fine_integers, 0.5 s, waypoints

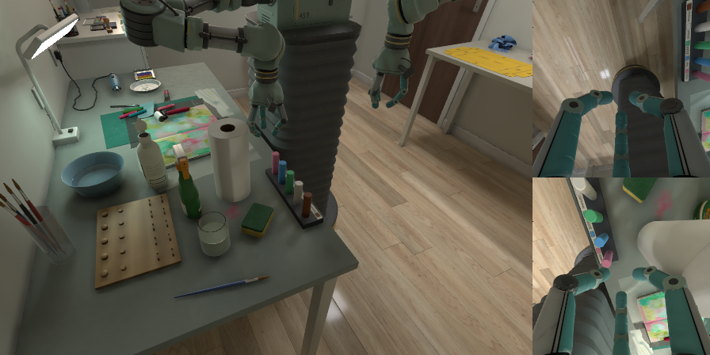R 328 -274 198, -1 -2 -100, -68 -74 2, 38, tips 0 -27 147, 23 13 146, -23 13 146. L 428 43 271, -1 0 -100, 24 -97 0, 28, tips 0 22 147, 19 -11 147, -19 -11 146. Base. Camera 1022 -570 648, -70 30 -64, 40 92 0
32760,-27358,19769,29109,-11349,-45,3767,0,-2707,14690,2324,1350,14622,-2293,1342,14613,42779,4257,27057,-31142,-3807,89,2769,0,2184,14697,1943,-1097,14677,-1852,-1069,14639,0,0,0

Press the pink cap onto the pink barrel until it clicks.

32609,-28533,22380,29297,-11411,6,3712,0,-2704,14695,2327,1325,14717,-2288,1328,14619,42851,4332,27047,-31141,-3809,112,2790,0,2182,14701,2018,-1080,14612,-1856,-1082,14635,4,1,2
